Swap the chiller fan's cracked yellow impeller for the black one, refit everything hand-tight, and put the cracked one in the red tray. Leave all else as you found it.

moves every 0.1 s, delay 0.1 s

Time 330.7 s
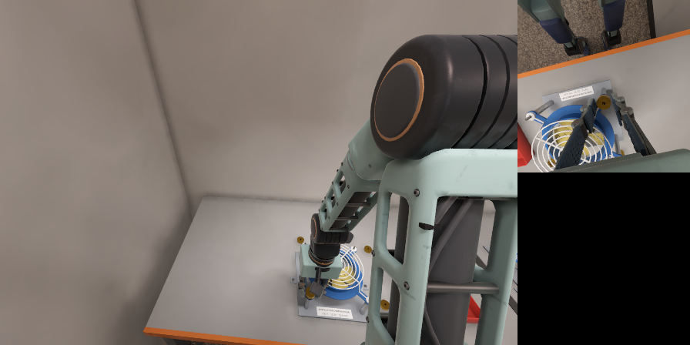C536 R542664327500600500401500517035e541514292

R499500500500559499500
R500500500500559499500
R500500500500560500500
R500500500500560500500
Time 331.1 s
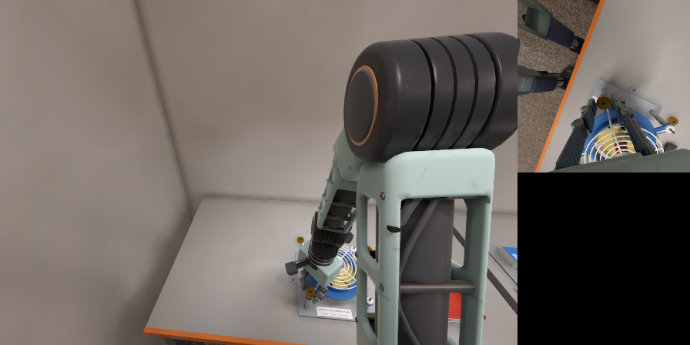C536 R542664327500600500451500587035e534514292

R500500499500559499500
R500500500500559499500
R500500500500560499500
R500500500500559500500
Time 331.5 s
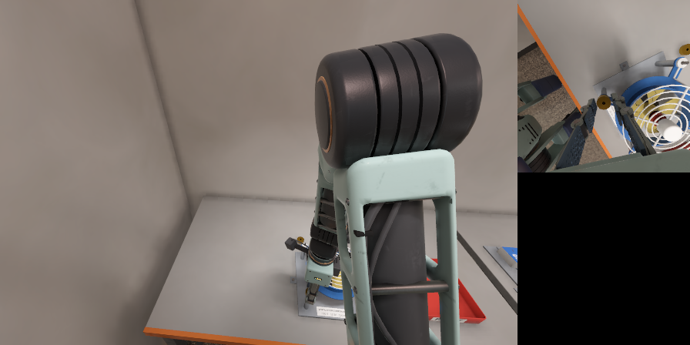C536 R542664327500600500538500592035e527515292

R500500500501559500500
R500500499500559499500
R500500500500559499500
R500500500500559499500e481506501
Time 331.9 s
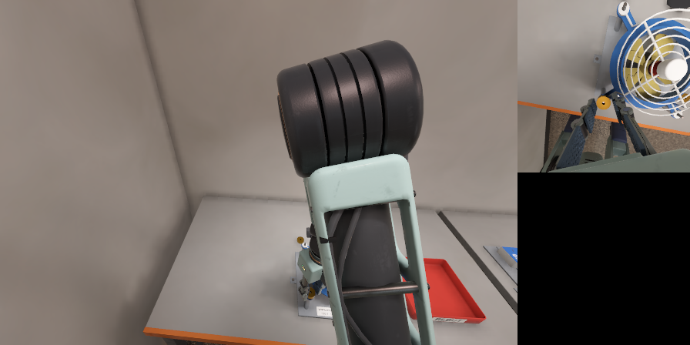C536 R542664327500600500596500528035e518517292

R500500500500555500485
R500500500500535500500
hold
hold
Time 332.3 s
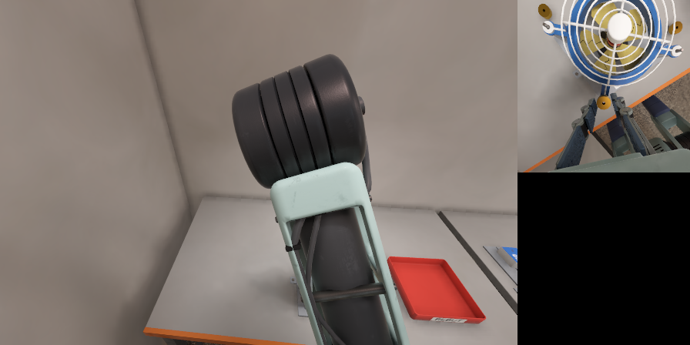C536 R542664327500600500590500456029e512519292

hold
hold
R500501500500496500492
R500501500500475500500
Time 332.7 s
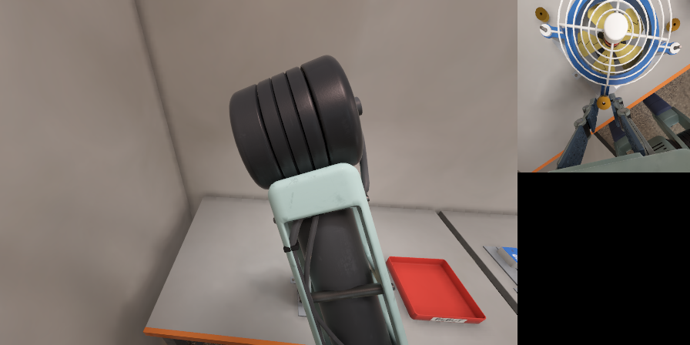C536 R542664327500600500589500455027e511519292

R500501500500452500500
R500501500500442500500
R500501499500441500500
R500501499500440500500
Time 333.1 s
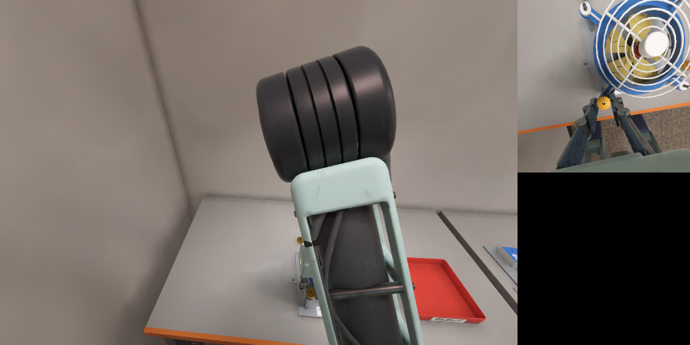C536 R542664327500600500599500511027e517517292

R500501500500440500500
R500501500499439500500
R501501500499439501500
R501501500499440501500
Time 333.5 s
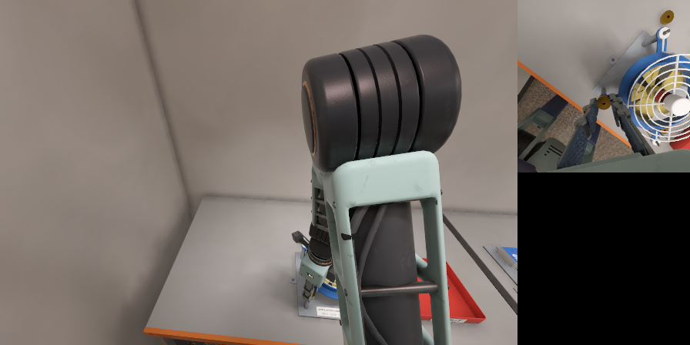C536 R542664327501600500553500585027e525515292

R501501500499440501500
R501501500500440501500
R501501500499440500500
R501501500499439500500
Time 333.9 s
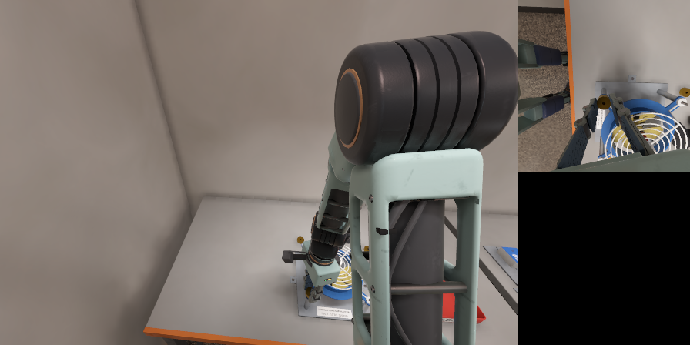C536 R542664327500600500467500595027e533514292

R501501500499440501500
R501501501499441500500
R501501501500440500500
R500501501500440501500
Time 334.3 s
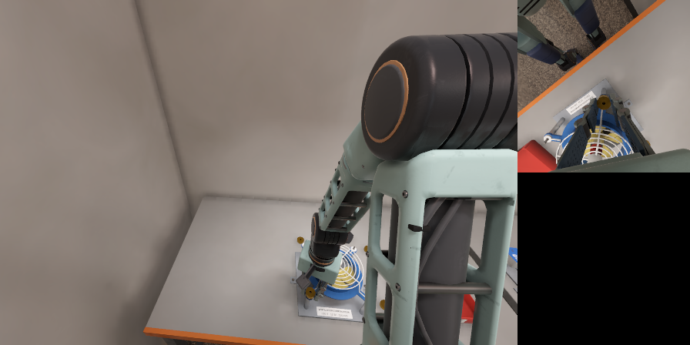C536 R542664327500600500406500533027e540513291

R500501501500440500500
R500501501500440500500
R500501501499440501500
R500501501499440501500
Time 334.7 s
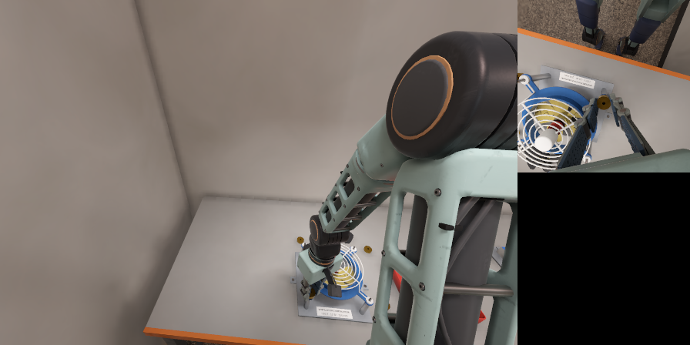C536 R542664327500600500415500447027e546514291

R500501501500440501500
R500501500500440501500
R500501500500441501500
R500501500499441501500
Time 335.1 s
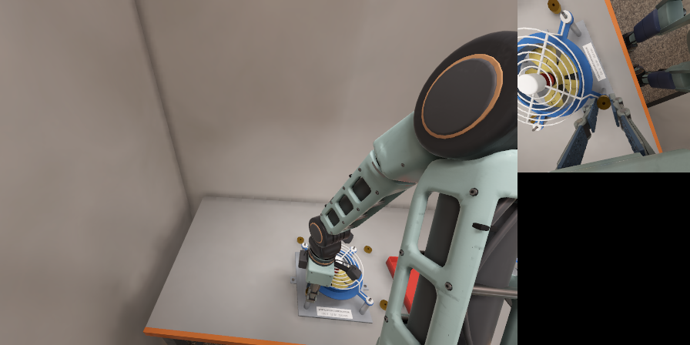C536 R542664327500600500489500401027e553514291

R500501500499440500500
R500501500500440500500
R500501500499445501500
R500501500499466500500
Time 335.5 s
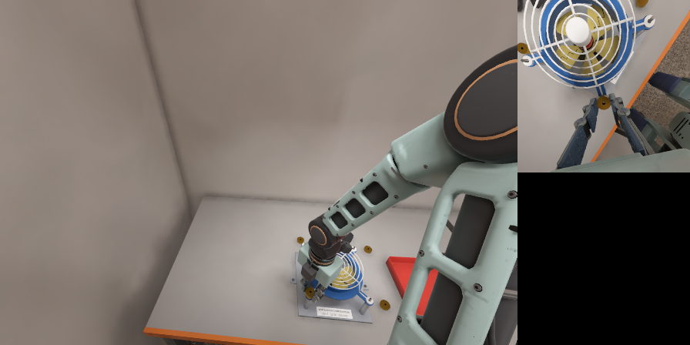C536 R542664327500600500572500430027e561516291

hold
hold
R500501500500500500510
R500501500500500500508
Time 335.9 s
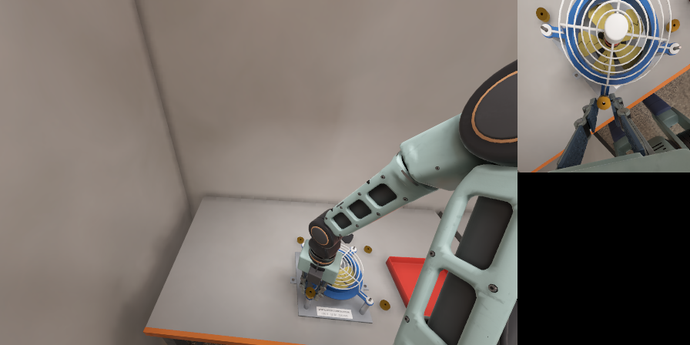C536 R542664327500600500589500455027e565517291

hold
hold
R500500500500505500500
R500500500500526500500
